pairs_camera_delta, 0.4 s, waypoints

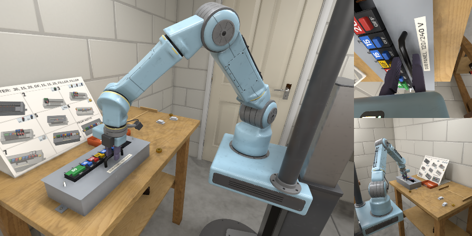R -203 124 573, -16 90 41, 90 30 -31, 22. Camera 1325, 6 -93 -37

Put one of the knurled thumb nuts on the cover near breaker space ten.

position x=+6 y=-31 z=-4 rotation rx=-3.0 ry=+6.7 rz=+2.7 grip=+11
